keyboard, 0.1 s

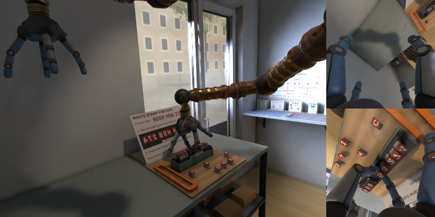R 125 383 874, 12 99 6, -45 0 89, 24, tips 0 -22 179, 140 0 162, 0 21 179, -143 0 161. L -393 -51 607, 0 100 0, 78 0 62, 195, tips 0 110 179, 110 0 179, 0 -110 179, -110 0 179. Base. Camera 483, -1 18 98, 100 8 0

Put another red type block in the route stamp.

R> f2 q1 x15
